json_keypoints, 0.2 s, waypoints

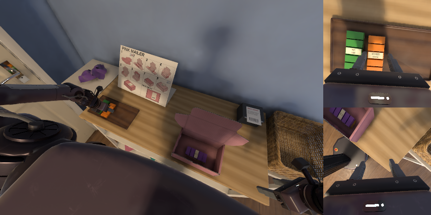R 298 -317 174, 17 18 -97, 70 -72 -1, 65. L 375 543 30, 34 0 -94, 2 -100 0, 57. Base. Camera 118 31 700, 51 24 -82, 42 -91 0
{"right": {"points": [277.3, -338.5, 290.5, 268.2, -286.7, 174.5, 327.8, -348.0, 174.0]}, "left": {"points": [334.1, 542.5, 142.6, 375.6, 504.2, 30.0, 374.2, 581.2, 29.6]}, "base": [0.0, 0.0, 0.000]}

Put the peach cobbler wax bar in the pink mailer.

{"right": {"points": [277.1, -338.8, 290.5, 268.0, -286.8, 174.6, 327.6, -348.2, 174.0]}, "left": {"points": [333.2, 542.1, 136.6, 374.7, 504.0, 23.9, 373.3, 580.9, 23.6]}, "base": [0.1, 0.1, 0.000]}
